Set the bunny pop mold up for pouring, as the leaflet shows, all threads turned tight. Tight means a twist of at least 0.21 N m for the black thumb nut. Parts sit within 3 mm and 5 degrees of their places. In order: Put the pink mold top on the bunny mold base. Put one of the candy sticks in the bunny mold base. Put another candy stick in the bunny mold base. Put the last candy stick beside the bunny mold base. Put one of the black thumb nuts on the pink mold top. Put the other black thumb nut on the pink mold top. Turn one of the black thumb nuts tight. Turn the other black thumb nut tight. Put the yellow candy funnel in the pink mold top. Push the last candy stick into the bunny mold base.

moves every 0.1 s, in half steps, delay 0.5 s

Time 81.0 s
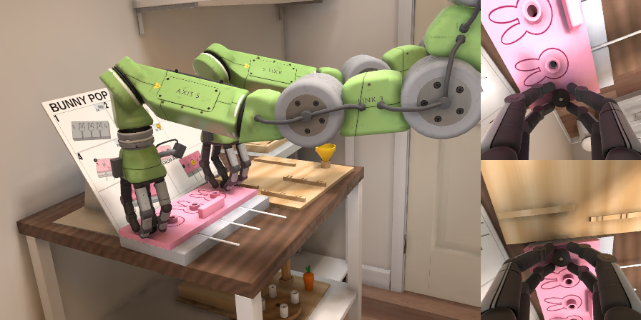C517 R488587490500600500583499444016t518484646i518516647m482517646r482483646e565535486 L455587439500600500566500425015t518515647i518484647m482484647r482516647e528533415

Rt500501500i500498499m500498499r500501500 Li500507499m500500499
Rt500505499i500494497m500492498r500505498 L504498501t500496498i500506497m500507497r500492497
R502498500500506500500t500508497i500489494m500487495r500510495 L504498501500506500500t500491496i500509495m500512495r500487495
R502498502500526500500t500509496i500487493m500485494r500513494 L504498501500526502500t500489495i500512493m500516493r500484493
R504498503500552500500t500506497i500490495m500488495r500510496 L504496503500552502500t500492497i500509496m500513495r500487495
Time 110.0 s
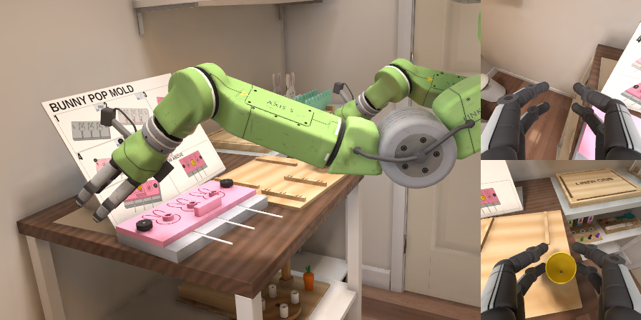C517 R550579533444564553569500573032t518475645i518523645m482530646r482470646e656550472 L440568423427567513519501598037t519526646i518474647m482474646r482526646e559547401

R415494430495476495500
R415498428496476497500m500497500r500504500
R417498428498476500500
R417498428498474500500
R417498426496474499500m500496499
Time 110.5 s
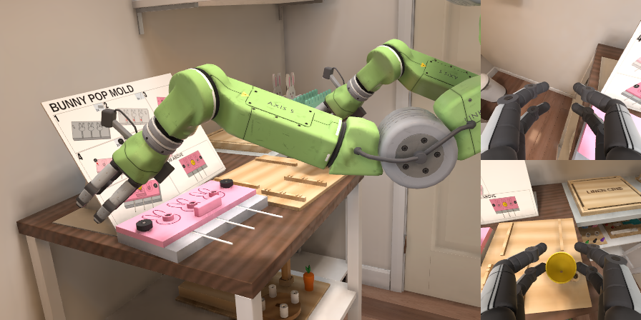C517 R541569525442566548563499578042t518471646i518529647m482531647r482469647e648552478 L440568423427567513518501598037t519526646i518474647m482474646r482526646e559547401

R417498428498474500500m500495499r500504499
R417500430498474502500
R417500428497474504500m500495499
R417498430499474504500
R420500433499476504500r500505499
